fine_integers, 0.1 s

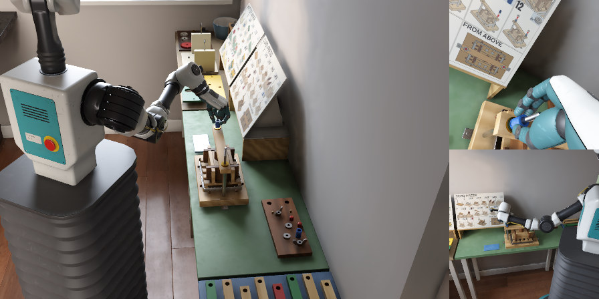R 596 -202 204, -1 -2 -100, 25 -97 2, 11, tips 15 34 124, 24 58 125, 6 61 125, -10 43 56, -22 42 51. Base. Camera -898 -841 1195, 76 31 -57, 40 -92 3
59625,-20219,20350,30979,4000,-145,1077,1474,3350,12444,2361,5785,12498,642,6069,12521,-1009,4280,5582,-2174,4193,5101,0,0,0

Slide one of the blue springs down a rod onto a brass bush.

59630,-20214,20301,30981,4005,-128,1259,1475,3156,12433,2358,6034,12492,640,6275,12522,-1027,4303,5549,-2091,4110,5158,4,0,1
